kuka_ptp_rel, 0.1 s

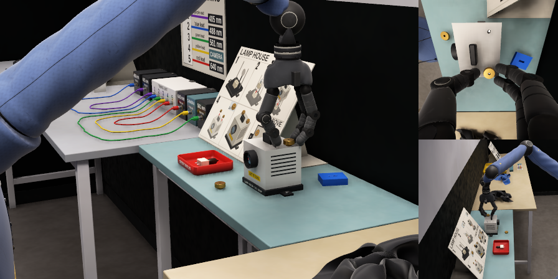R joints 129 13 -117 88 -74 37 160, 799 10 130, 1 0 -100, 100 2 1, 30, tips 0 -29 178, 15 23 178, -15 24 178. Torso joints 449. Base. Camera 171 -1401 525, 29 92 -25, 95 -31 -3

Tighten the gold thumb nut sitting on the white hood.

GRIP(27.2)
SET_thumb({thumb_x 0.0, thumb_y 1.0, thumb_z 0.7})
